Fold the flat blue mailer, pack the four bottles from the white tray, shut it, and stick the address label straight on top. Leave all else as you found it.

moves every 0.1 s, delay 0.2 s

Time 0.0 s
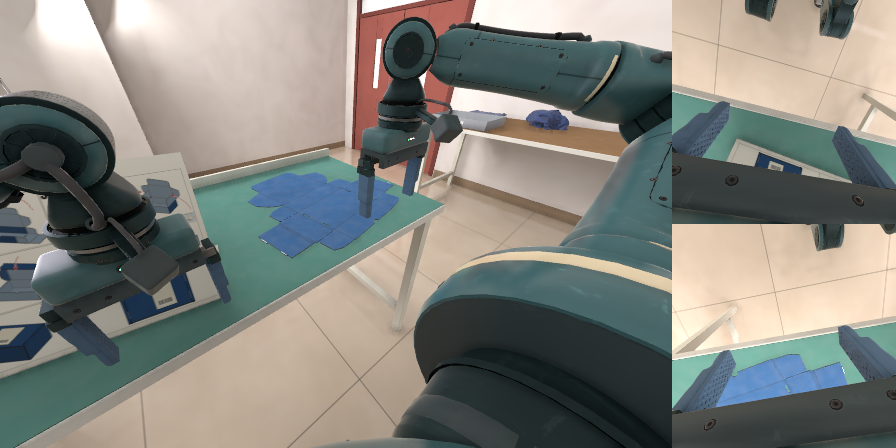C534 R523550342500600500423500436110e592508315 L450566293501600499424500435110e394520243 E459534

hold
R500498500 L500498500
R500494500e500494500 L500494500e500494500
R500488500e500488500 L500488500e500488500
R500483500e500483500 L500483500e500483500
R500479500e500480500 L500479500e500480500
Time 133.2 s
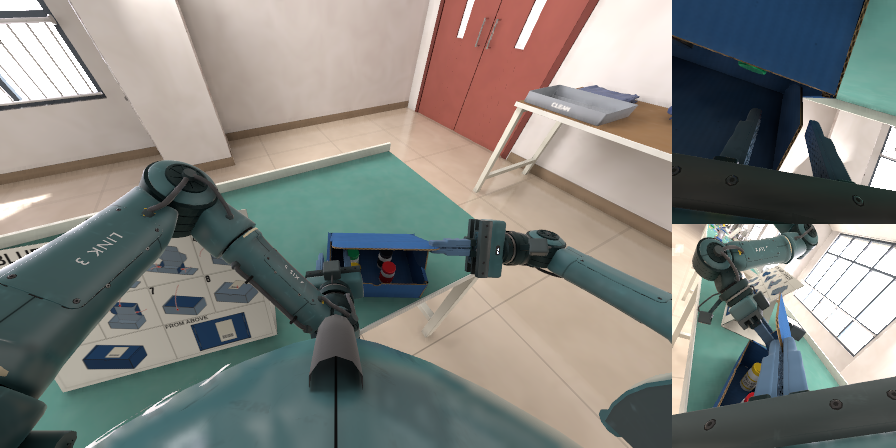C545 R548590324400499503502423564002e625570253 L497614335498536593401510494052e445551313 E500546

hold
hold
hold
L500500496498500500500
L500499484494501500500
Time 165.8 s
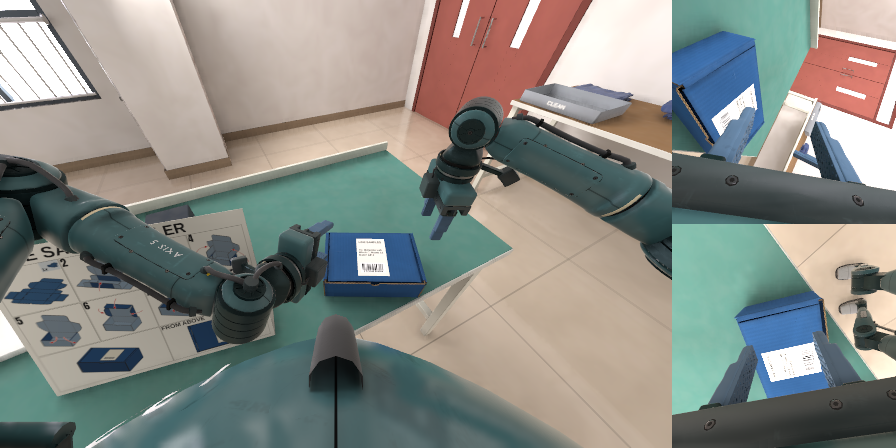C545 R552590337499600500497500400060e609552291 L494588325540542581519409538061e404543305 E500546

hold
hold
hold
hold
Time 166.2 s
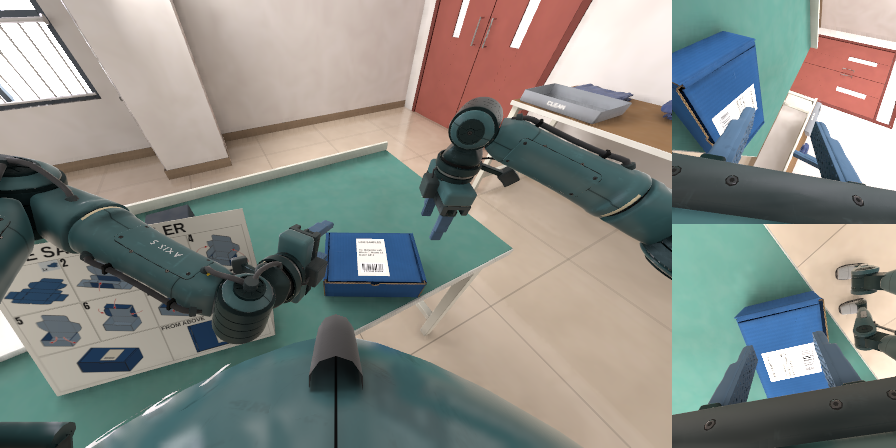C545 R552590337499600500496500400060e609552291 L494588325540542581519409538061e404543305 E500546

done
